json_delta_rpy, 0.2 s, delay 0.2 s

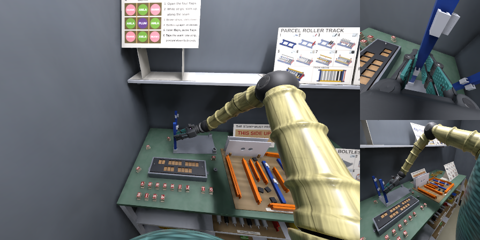R 800 94 181, -7 90 -42, 100 8 0, 20. Base. Camera 138 8 805, 81 8 -58, 10 -100 0

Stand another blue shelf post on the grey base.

{"arm": {"position": {"x": 0.1, "y": -0.2, "z": -4.9}, "grip": 0.07}}
